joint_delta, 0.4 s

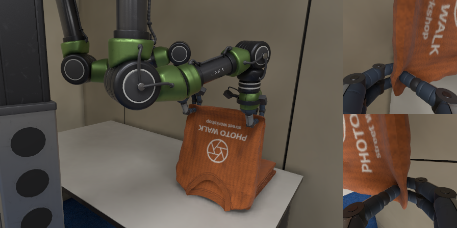R joints 14 -8 117 4 -101 -25, 510 -276 315, 73 15 -67, 66 14 74, 3, tips 0 -8 142, 12 11 145, -12 12 145. L joints -48 3 105 -7 -103 58, 463 -46 314, 73 15 -67, -66 -14 -74, 2, tips 0 8 141, 12 -11 145, -12 -11 145. Torso joints 841. Base. Camera -220 -664 510, 65 72 -24, 75 -67 4

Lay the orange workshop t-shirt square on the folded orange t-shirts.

R503494508501499497497t500523487i500480490m500479490 L494496507498498505498t500479487i500519490m500520490 B573513501
